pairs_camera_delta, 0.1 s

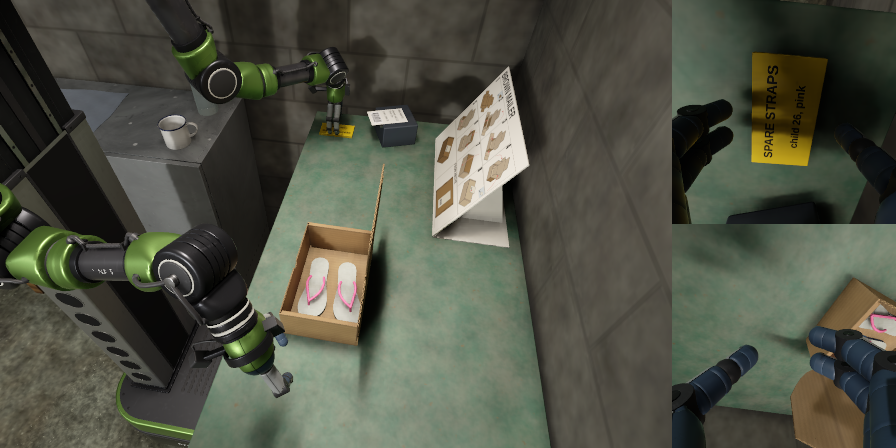R -87 212 630, 24 51 82, -37 -74 57, 40, tips 0 -29 145, 12 27 146, -12 28 146. L 1 -336 1322, 0 67 74, 19 -73 66, 80, tips 0 49 145, 12 -48 147, -12 -48 146. Base. Camera 804, 0 -66 -75

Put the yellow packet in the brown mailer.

R: position x=+0 y=+0 z=+0 rotation rx=+0.1 ry=+0.0 rz=+0.0 grip=+1 thumb thumb_x=+0 thumb_y=+0 thumb_z=+0 index index_x=+0 index_y=+0 index_z=+0 middle middle_x=+0 middle_y=+0 middle_z=+0 | L: position x=+0 y=+13 z=+15 rotation rx=+0.1 ry=+0.2 rz=-0.1 grip=+1 thumb thumb_x=+0 thumb_y=+0 thumb_z=+0 index index_x=+0 index_y=+0 index_z=+0 middle middle_x=+0 middle_y=+0 middle_z=+0 | base forward=+0 left=+0 turn_left=+0.0
